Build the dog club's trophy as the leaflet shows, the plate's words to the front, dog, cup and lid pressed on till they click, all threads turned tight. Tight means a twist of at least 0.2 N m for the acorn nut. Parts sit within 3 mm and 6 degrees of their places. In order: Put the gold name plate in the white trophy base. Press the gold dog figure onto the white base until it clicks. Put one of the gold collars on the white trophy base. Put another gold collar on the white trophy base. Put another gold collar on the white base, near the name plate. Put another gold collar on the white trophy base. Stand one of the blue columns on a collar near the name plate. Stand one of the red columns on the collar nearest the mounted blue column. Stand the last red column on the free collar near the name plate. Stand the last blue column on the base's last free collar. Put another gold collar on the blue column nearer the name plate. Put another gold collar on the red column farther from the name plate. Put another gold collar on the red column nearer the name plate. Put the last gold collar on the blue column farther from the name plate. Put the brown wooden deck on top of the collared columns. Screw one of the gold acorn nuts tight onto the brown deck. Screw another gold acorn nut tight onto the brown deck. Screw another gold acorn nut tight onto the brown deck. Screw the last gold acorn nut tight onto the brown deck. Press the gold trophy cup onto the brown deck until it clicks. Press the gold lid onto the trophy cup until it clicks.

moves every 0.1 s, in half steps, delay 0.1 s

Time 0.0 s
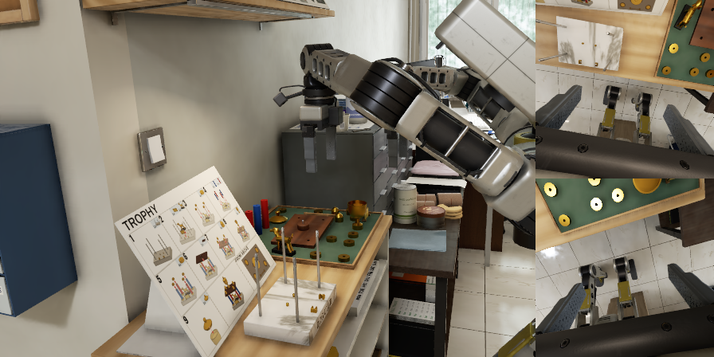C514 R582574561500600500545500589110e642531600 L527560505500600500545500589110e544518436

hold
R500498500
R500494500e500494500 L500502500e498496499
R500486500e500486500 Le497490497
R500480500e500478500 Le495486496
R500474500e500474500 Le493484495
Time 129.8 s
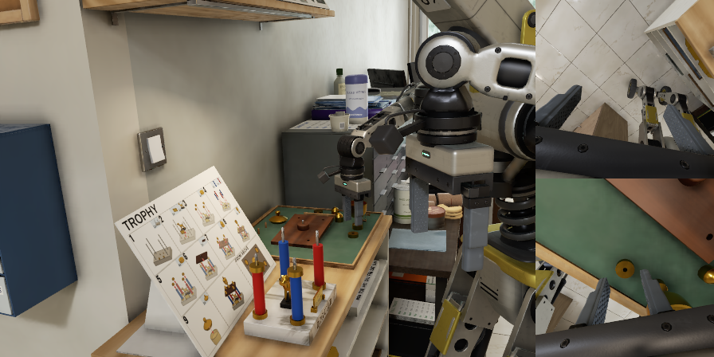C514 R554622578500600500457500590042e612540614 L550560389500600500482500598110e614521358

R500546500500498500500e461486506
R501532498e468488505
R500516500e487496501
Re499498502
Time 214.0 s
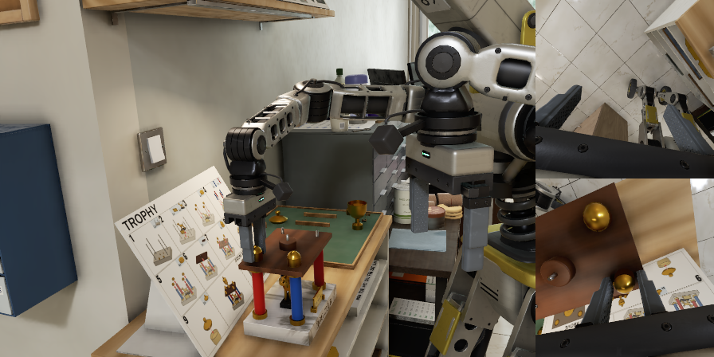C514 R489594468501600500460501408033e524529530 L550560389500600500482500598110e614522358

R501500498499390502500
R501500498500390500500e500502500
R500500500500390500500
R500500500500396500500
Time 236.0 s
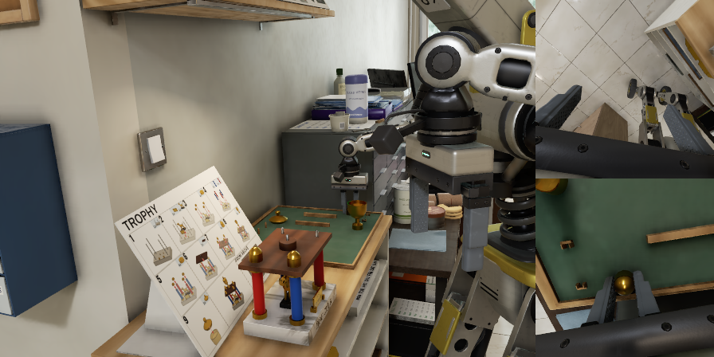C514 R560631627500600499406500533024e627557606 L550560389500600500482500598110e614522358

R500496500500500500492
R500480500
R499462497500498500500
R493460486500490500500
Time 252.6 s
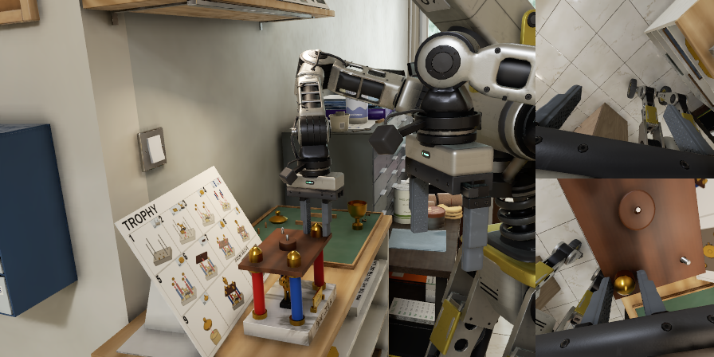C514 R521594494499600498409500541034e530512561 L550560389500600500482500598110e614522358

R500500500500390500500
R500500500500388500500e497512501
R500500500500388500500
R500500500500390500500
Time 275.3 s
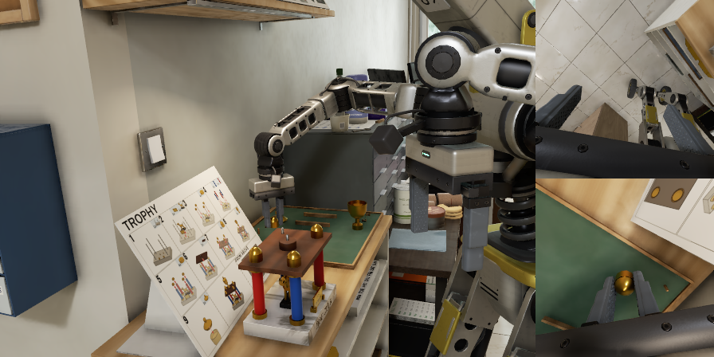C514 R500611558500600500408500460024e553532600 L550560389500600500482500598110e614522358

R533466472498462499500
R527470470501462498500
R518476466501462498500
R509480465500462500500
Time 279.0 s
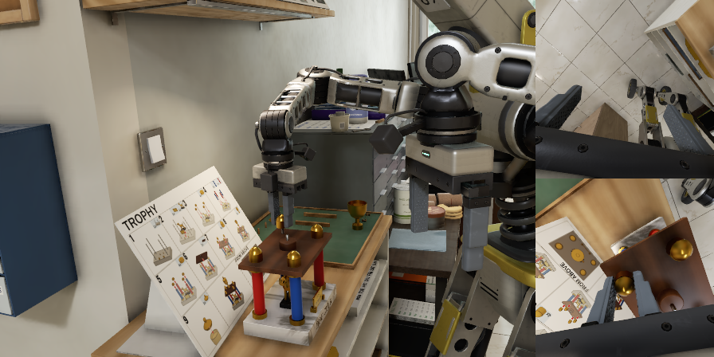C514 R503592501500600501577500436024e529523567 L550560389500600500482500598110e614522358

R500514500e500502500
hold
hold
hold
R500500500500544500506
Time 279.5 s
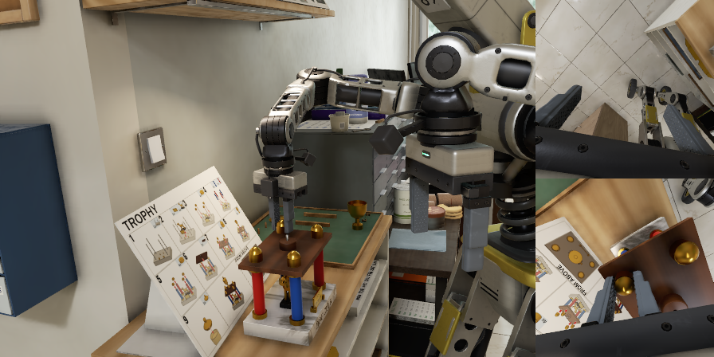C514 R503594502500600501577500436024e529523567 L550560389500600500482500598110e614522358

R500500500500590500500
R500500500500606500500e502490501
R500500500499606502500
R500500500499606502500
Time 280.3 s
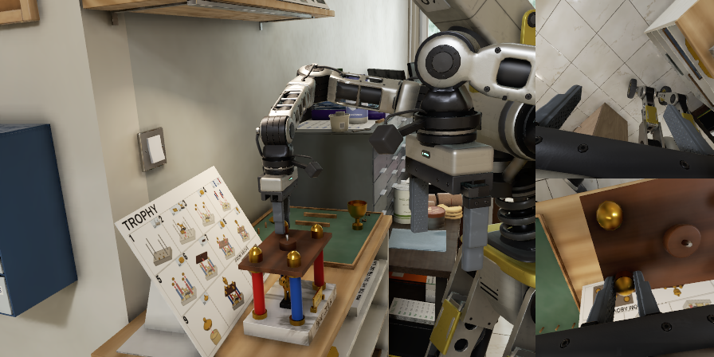C514 R503594501500600500456500410025e529521566 L550560389500600500482500598110e614522358

R500500500500608500500
R500500500500606500500e501488496
R500500500500606500500
R500500500500608500500
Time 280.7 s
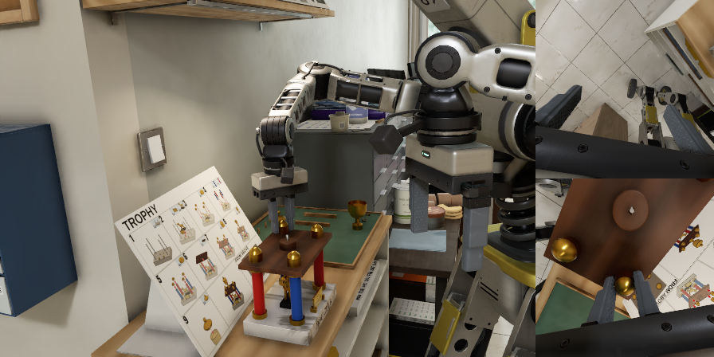C514 R503594501500600500405500470025e529519565 L550560389500600500482500598110e614522358

R500500500500608500500e502484494
R500500500500608500500
R500500500500608500500
R500500500500606500500e503486497
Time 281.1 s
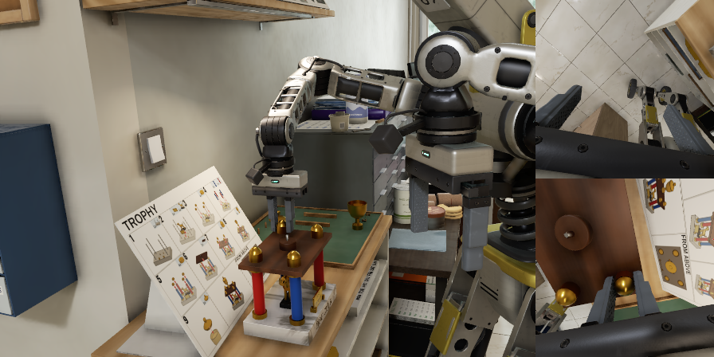C514 R503594501500600500413500549025e530516564 L550560389500600500482500598110e614522358

R500500500500606500500
R500500500500608500500
R500500500500608500500e503484493
R500500500500608500500
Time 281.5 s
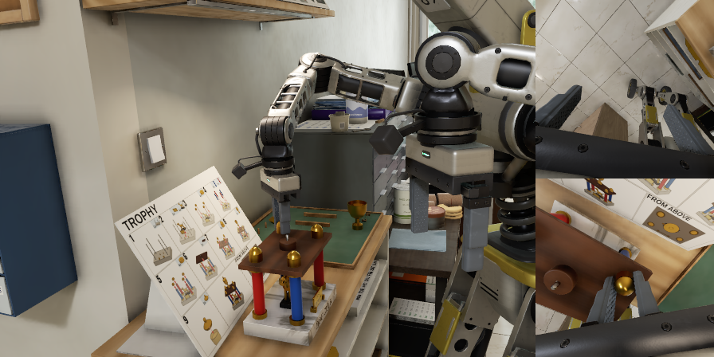C514 R503594501500600500475500597025e530514563 L550560389500600500482500598110e614522358

R500500500500608500500
R500500500500606500500e504484491
R500500500500606500500e501496498
R500500500502608501500
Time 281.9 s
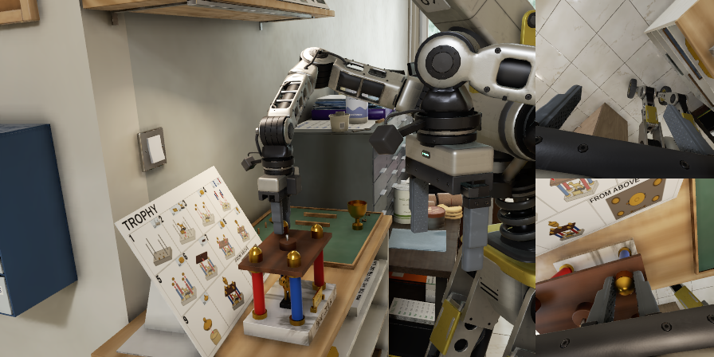C514 R503594501500600500553500585025e531511562 L550560389500600500482500598110e614522358

R500500500500608500500
R500500500500608500500
R500500500500594500510
R500500500500516500508e501494496
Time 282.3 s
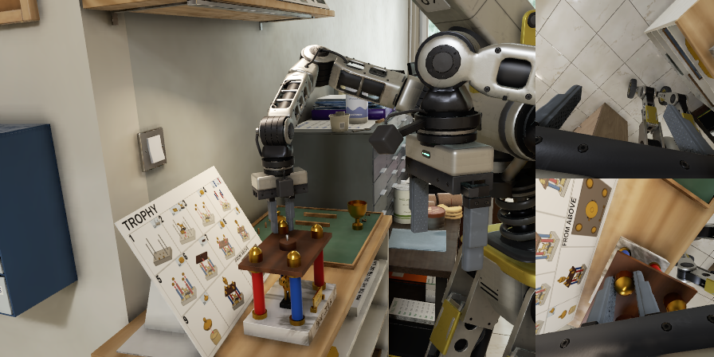C514 R503594501500600500598500520025e531510561 L550560389500600500482500598110e614522358

R500500500500434500500
R500500500500396500500
R499500502500390500500e496516509
R500500500500390500500
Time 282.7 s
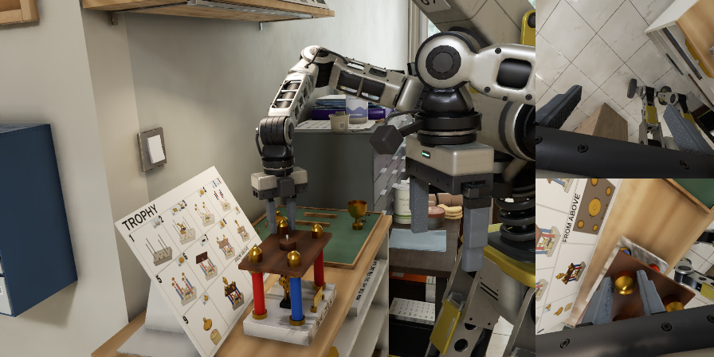C514 R503594501500600500589500545033e531511562 L550560389500600500482500598110e614522358

R500500500500390500500
R500500500500390500500e498514506
R500500500500390500500
R501500498500388500500
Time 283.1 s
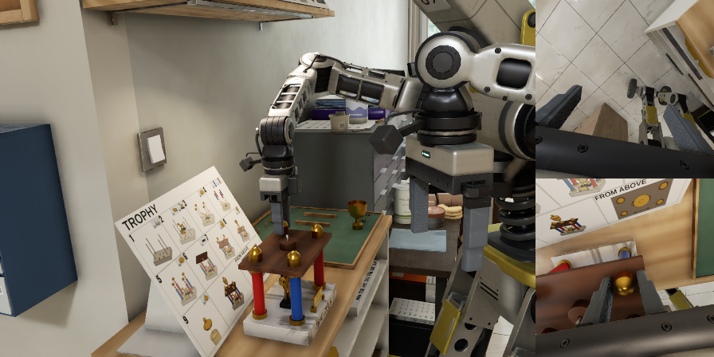C514 R503594502500600500527500596033e530514564 L550560389500600500482500598110e614522358

R500500500500388500500e499510504
R500500500500390500500
R500498500500390500500
R500500500500390500500e499510504
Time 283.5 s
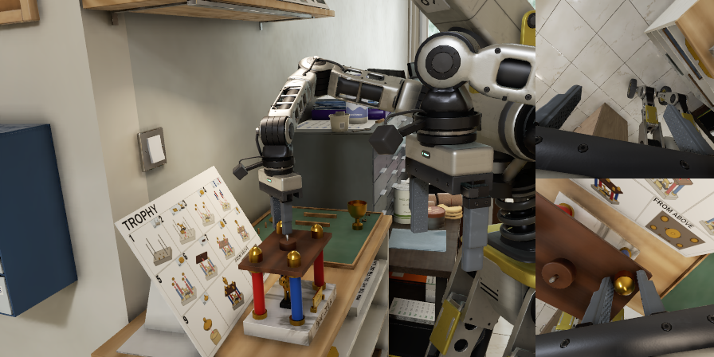C514 R503594501500600500446500584033e530517565 L550560389500600500482500598110e614522358

R500500500500390500500
R500500500500390500500
R500500500500390500500e499506502
R500500500500390500500
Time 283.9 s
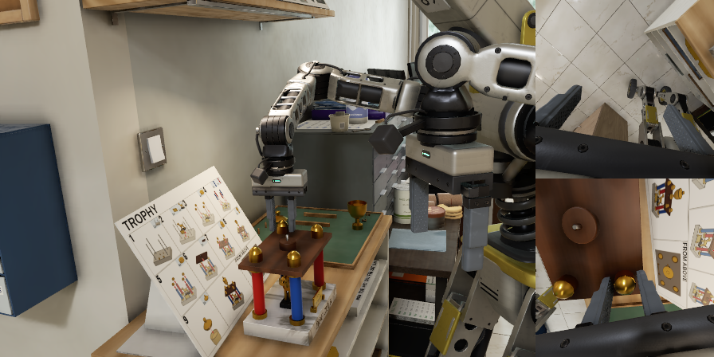C514 R503594501500600500401500517033e529520566 L550560389500600500482500598110e614522358

R501500498500388500500
R500502500500388500500e499506502
R499500502500390500500
R500498500500390500500
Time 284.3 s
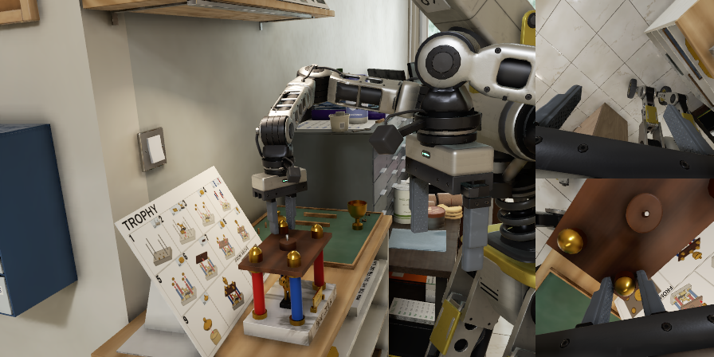C514 R503594501500600500422500438033e529521566 L550560389500600500482500598110e614522358

R500500500500390500500e499506502
R500500500500390500500
R500500500500390500500
R500500500500390500500e500508504
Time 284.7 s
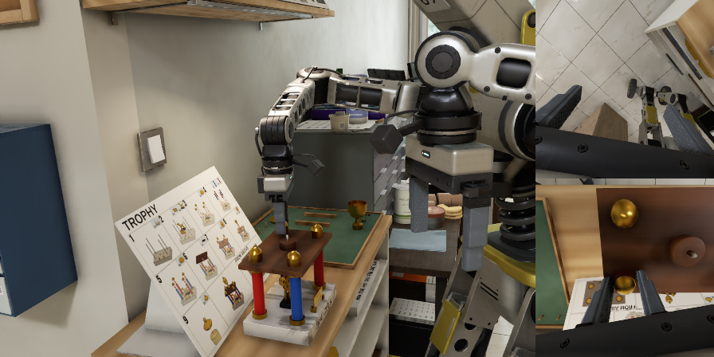C514 R503594501500600500493500400033e529523567 L550560389500600500482500598110e614522358

R500500500500390500500
R500500500500388500500e500506504
R500500500500396500500
R500500500500436500500
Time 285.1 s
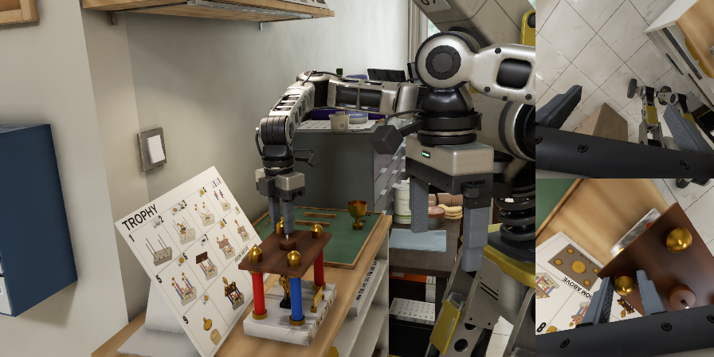C514 R503594501500600500569500428033e529525567 L550560389500600500482500598110e614522358

R500500500500478500500
R500500500
hold
R500500500498508499489
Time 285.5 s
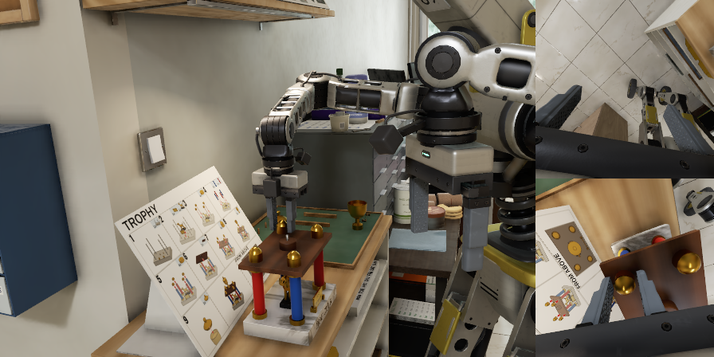C514 R503594501500600500587500451033e529526567 L550560389500600500482500598110e614522358

R500500500498546499500e501492498
R500500500500588500500
R500500500502608501500
R500500500500610500494e501492498
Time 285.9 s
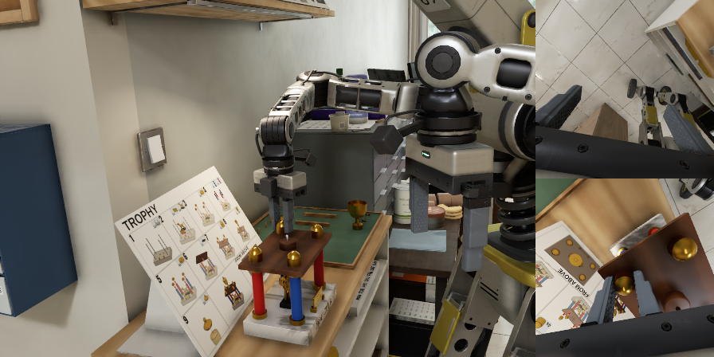C514 R503594502500600500565500424026e529525567 L550560389500600500482500598110e614522358

R500500500500610500500
R500500500500610500500
R500500500500610500500e501492498
R500500500500612500500
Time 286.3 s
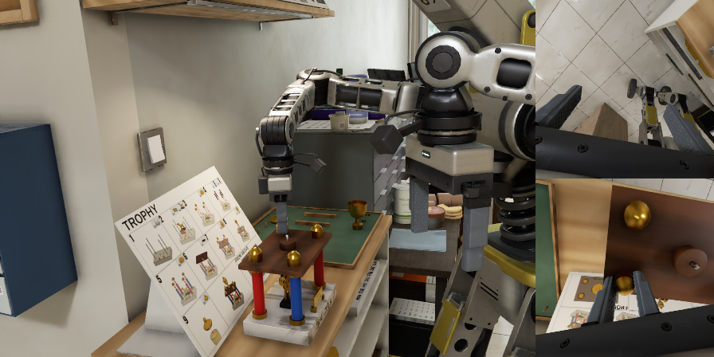C514 R503594501500600500488500401025e529524567 L550560389500600500482500598110e614522358

R500500500500612500500e501486496
R500500500500610500500
R500500500500610500500
R500500500500610500500e501488496
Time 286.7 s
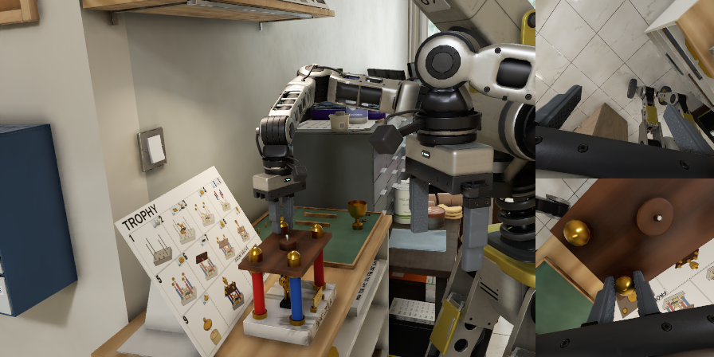C514 R503594501500600500418500442025e529521566 L550560389500600500482500598110e614522358

R500500500500610500500
R500500500500612500500
R500500500500612500500e501488496
R500500500500610500500
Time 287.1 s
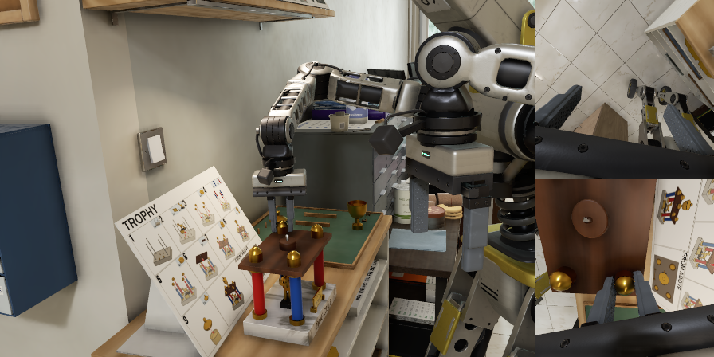C514 R503594501500600500402500522025e529520566 L550560389500600500482500598110e614522358

R500500500500610500500
R500500500500610500500e501490496
R500500500500610500500
R500500500500612500500e501486492
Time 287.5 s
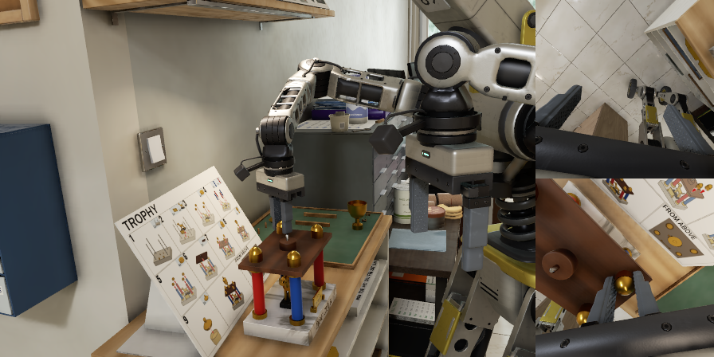C514 R503594501500600500450500587025e530517565 L550560389500600500482500598110e614522358

R500500500500612500500
R500500500500610500500e503484493
R500500500500610500500
R500500500500610500500
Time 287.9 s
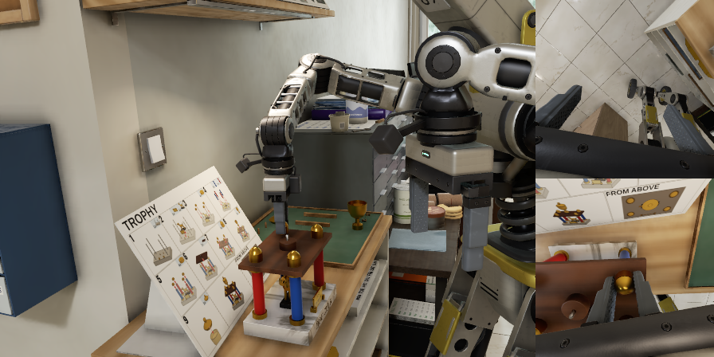C514 R503594501500600500531500595025e530514563 L550560389500600500482500598110e614522358

R500500500500610500500e502484490
R500500500500610500500
R500500500500612500500e504480489
R500500500500596500510
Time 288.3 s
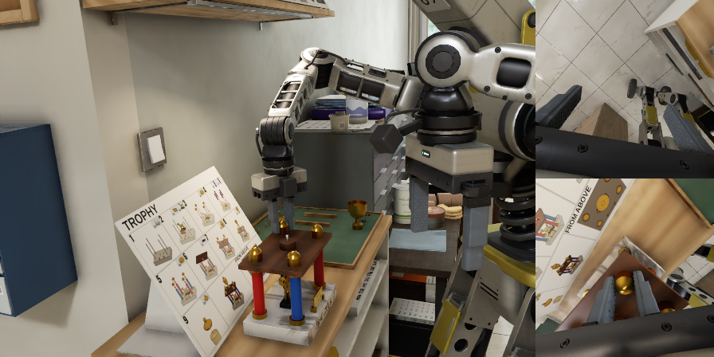C514 R503594501500600500591500541025e531511562 L550560389500600500482500598110e614522358

R500500500500518500509
R500500500500436500500
R500500500500396500500e497514507
R500500500500388500500
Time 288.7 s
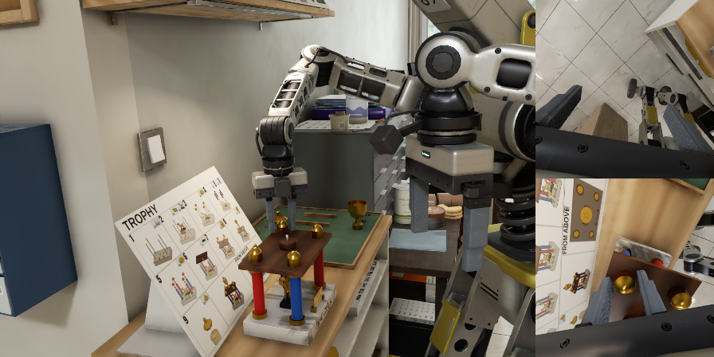C514 R503594501500600500597500526034e531511562 L550560389500600500482500598110e614522358

R500500500500390500500
R500502500500390500500e497514507
R499500502500390500500
R500500500500390500500
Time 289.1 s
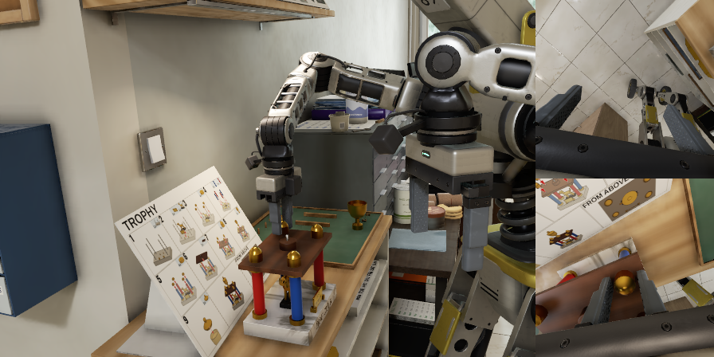C514 R503594501500600500546500589034e530514563 L550560389500600500482500598110e614522358

R500500500500390500500e499510504
R500500500500390500500
R501500498500388500500
R500500500500388500500e497510501
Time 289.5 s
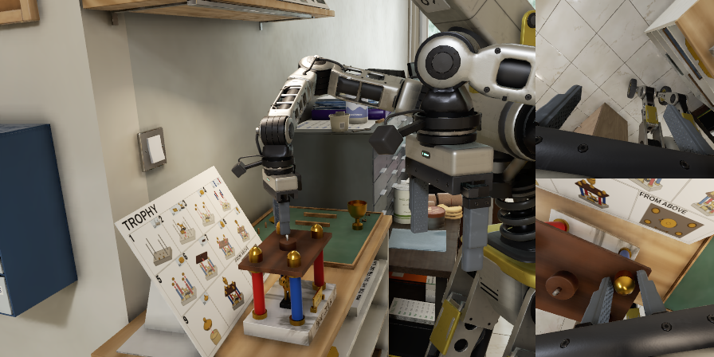C514 R503594501500600500465500594034e530517565 L550560389500600500482500598110e614522358

R500500500500390500500
R500500500500390500500
R500502500500390500500e499512504
R500500500500390500500
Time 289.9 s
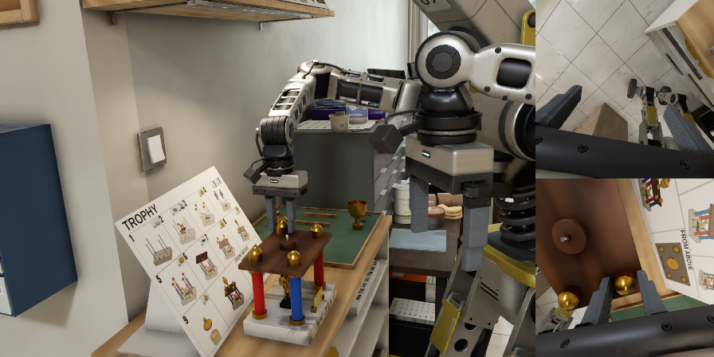C514 R503594501500600500407500537034e529520566 L550560389500600500482500598110e614522358

R500500500500390500500e499506502
R500500500500390500500
R500500500500390500500
R500500500500390500500e499506502
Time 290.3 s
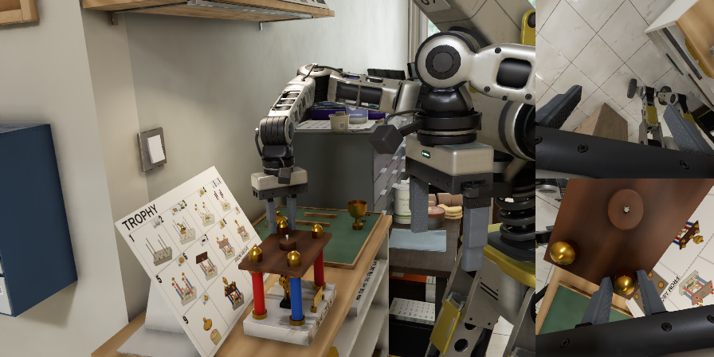C514 R503594501500600500410500456034e529521566 L550560389500600500482500598110e614522358

R500500500499388502500
R500500500499388502500
R500500500500390500500e499508502
R500500500500390500500
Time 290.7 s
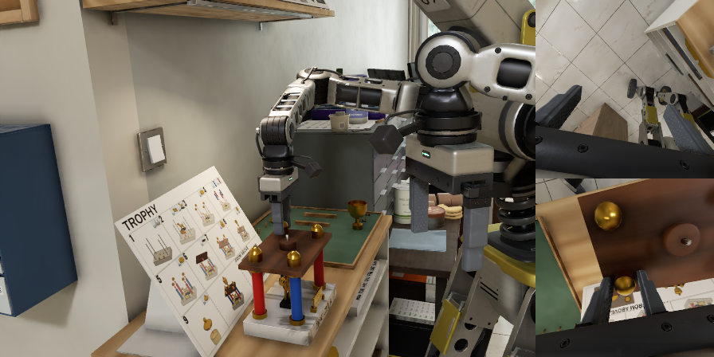C514 R503594501500600500473500404034e529524567 L550560389500600500482500598110e614522358

R500500500500390500500e500502500
R500500500500390500500
R500500500500390500500
R500500500500396500500e500502500
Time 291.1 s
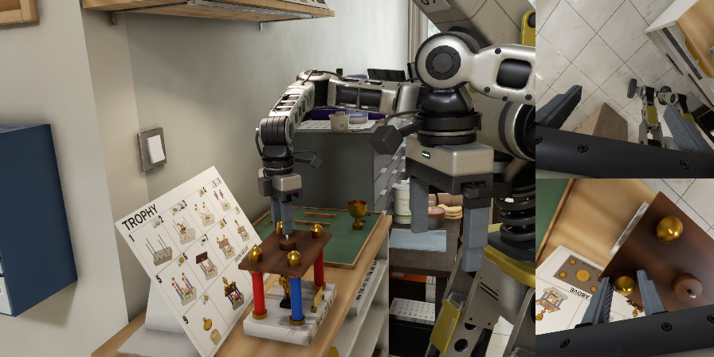C514 R503594501500600500553500415034e529525567 L550560389500600500482500598110e614522358

R500500500500436500500
R500500500500478500500
hold
hold
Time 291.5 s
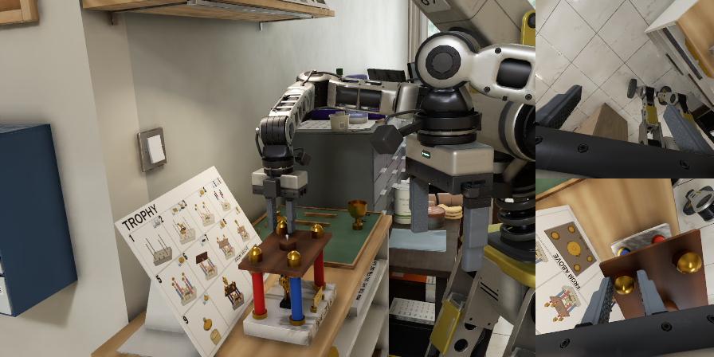C514 R503594501500600500587500450034e529525567 L550560389500600500482500598110e614522358

R500500500500546500488
R500500500500592500500
R500500500500610500500e501492498
R500500500500610500500
